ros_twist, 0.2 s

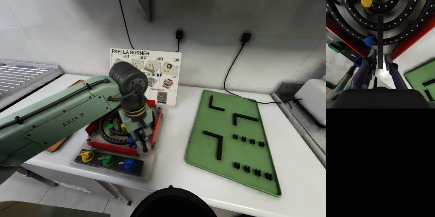R 472 148 100, 3 2 -100, 70 -71 1, 22. Base. Head 11 43. Camera 237 16 488, 72 14 -68, 20 -98 0

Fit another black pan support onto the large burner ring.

twist: {linear: {x: 0.000, y: 0.000, z: 0.013}, angular: {x: 0.00, y: 0.00, z: 0.00}}
gripper: {position: 0.022}
cmd_vel: {linear: {x: 0.000, y: 0.000}, angular: {z: 0.00}}
head: {pan: 0.00, tilt: 0.00}
